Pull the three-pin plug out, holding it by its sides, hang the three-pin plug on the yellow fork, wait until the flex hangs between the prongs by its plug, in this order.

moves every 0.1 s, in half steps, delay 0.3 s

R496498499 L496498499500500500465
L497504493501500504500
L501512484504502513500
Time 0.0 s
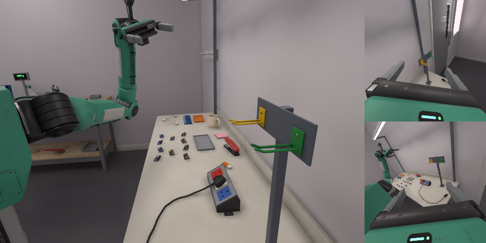C518 R422506255565521573572514432110e354581218 L480483416565519426424530442110e426558486

L506526465505506527500
L511540447507508542500
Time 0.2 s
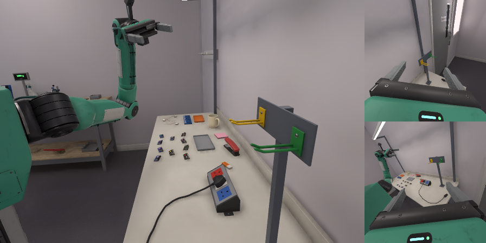C518 R422506255565521573572514432110e354581218 L480483415565520426424530442091e426558486

L517554430508510548500
L516562420509512552500
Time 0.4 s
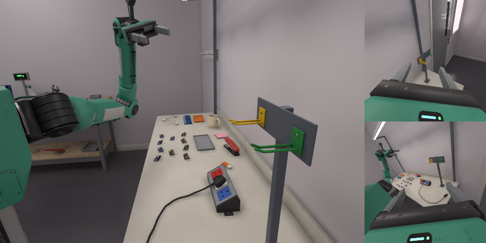C518 R422506255565521573572514432110e354581218 L481485413562525426422526443075e426556486

L515568413507514550500
L513570413504514543500e541472487
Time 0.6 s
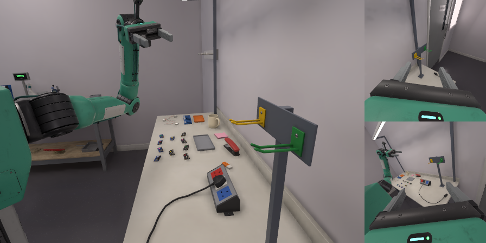C518 R422506255565521573572514432110e354581218 L484492405553539424416510447075e429550487

L511572415498512532500e528484489
L509572416494512523500e520494491
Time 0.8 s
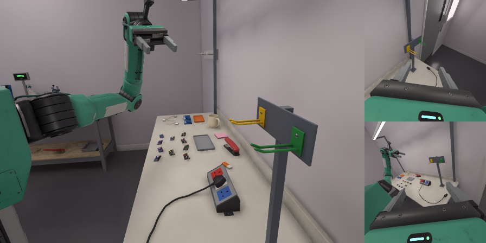C518 R423506255565521573572514432110e354581218 L485497398543548423413499450075e432547486

L508576420489510514500
L507578424485508505500
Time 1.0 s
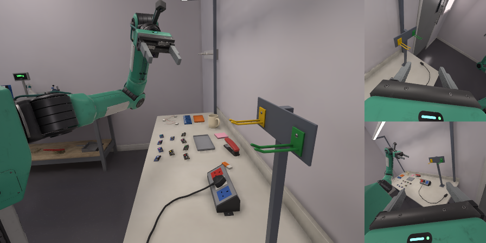C518 R423506255565521573572514432110e354581218 L487505389532554422412486455075e436544485

L508584432480502497500
L507588440473498489500
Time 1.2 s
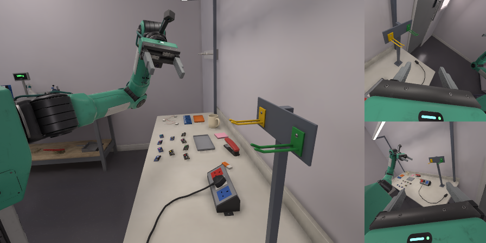C518 R423506255565521573572514432110e354581218 L489512380524554419412478459075e438543484

L508592455471494483500e451528516
L511598472467488478500e440534516
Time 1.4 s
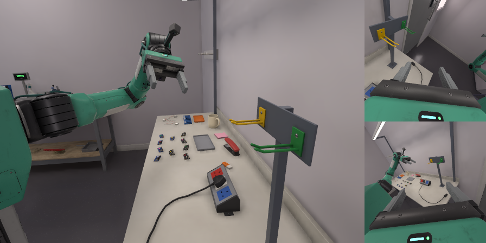C518 R423506255565521573572514432110e353581218 L491523371522548415411474463075e435544485

L514600492469482478500e434534515
L514602513475476481500e430532514
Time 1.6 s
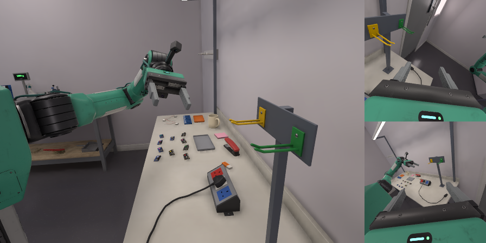C518 R422506255565521573572514432110e353581218 L492533365525537411410475464075e430546487

L517600531482470487500e435522509
L522600547489466494500
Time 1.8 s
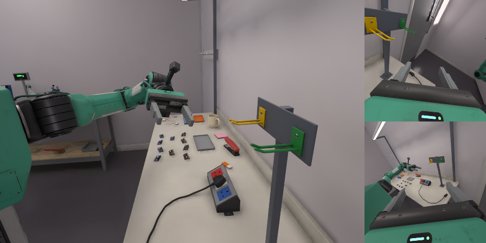C518 R422506255565521573572514432110e354581218 L494544364532525409410477462075e424550488

L522584549496470499500
L517558542502478502500
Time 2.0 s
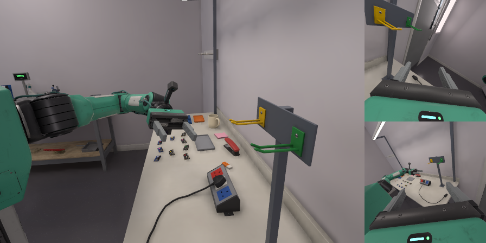C518 R422506255565521573572514432110e354581218 L496554366543516411413479455075e416553489

L512540535505482505500
L511536532505484505500
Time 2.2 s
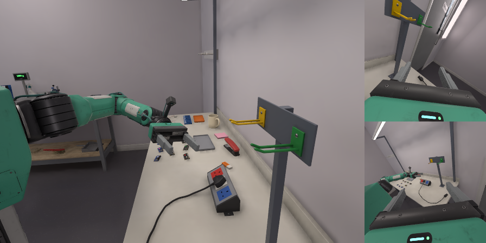C518 R422506255565521573572514432110e354581218 L498562370550514415418478448075e413553490

L511538530505484507500
L518550546506476509500e533418488
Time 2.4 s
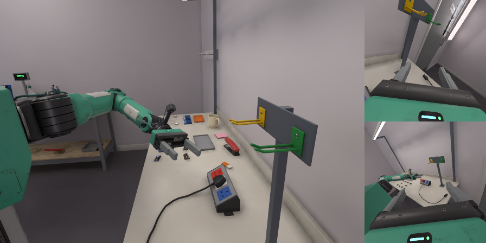C518 R422506255565521573572514432110e354581218 L500567374556515419422477442075e411548491

R496498501 L527568568513468517500e542406479
L532578583520460524500e554400469
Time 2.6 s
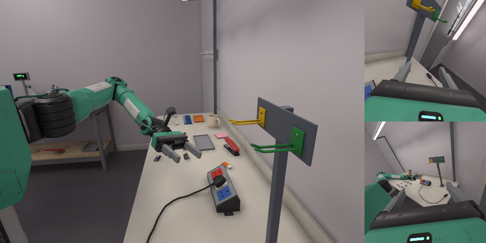C518 R423506255565521573572514432110e354581218 L502572378561518423427476436075e416531490

L533578587523458529500
L531576587525458531500
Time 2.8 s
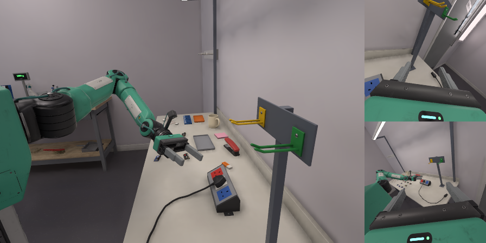C518 R422506255565521573572514432110e354581218 L503577382566522428433475430075e417526490

L530572584527458533500
L530566584529458534500
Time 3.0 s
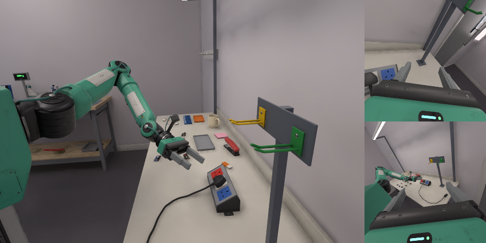C518 R422506255565521573572514432110e354581218 L507585391573534441446475420075e422516487

L526560580531460534500
L523554577529462534500
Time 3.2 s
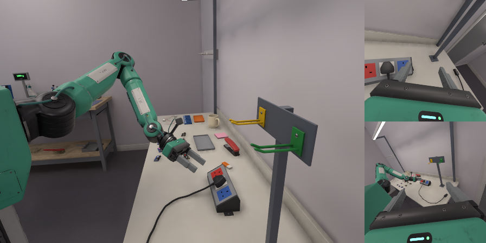C518 R423506255565521573572514432110e353581218 L511593400576547455461477411075e429507483

L520548571527466533500
L514536557521472528500
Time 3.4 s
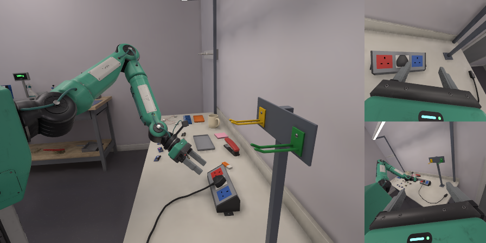C518 R423506255565521573572514432110e353581218 L514601408575560472478482404075e437500477

L509524540517480519500
L504512523510488512500
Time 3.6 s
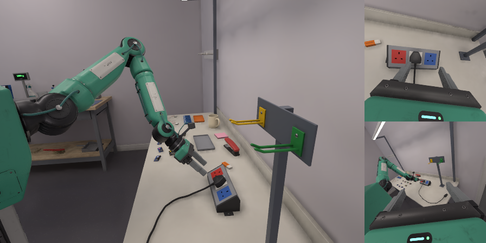C518 R423506255565521573572514432110e353581218 L516606416569571487492490401075e445494471

L500502510503494505500
hold
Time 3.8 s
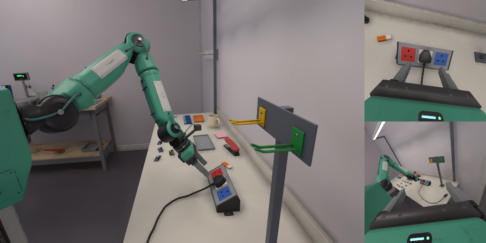C518 R423506255565521573572514432110e353581218 L518610422562578499502497400075e451491464

L496496499
hold
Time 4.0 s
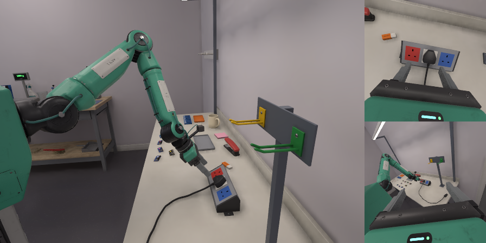C518 R423506255565521573572514432110e353581218 L519612423559580503505500400075e454489461

hold
hold
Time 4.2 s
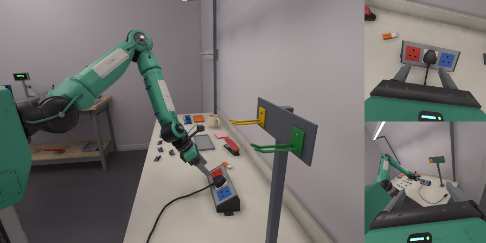C518 R422506255565521573572514432110e353581218 L519612424560580503506500400075e455489461

L494496501
hold
hold
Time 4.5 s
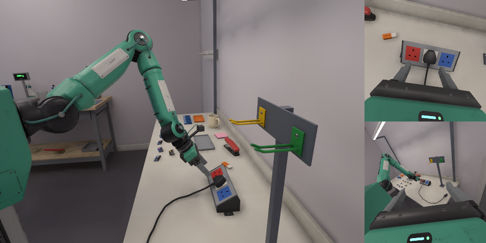C518 R423506255565521573572514432110e353581218 L519612423560580503506500400075e455489461

hold
L500498498
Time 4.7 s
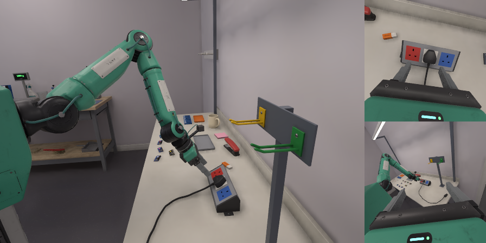C518 R423506255565521573572514432110e353581218 L518611423560580503506500400075e455489461

L509506494
L518516489
L529530485500502500500
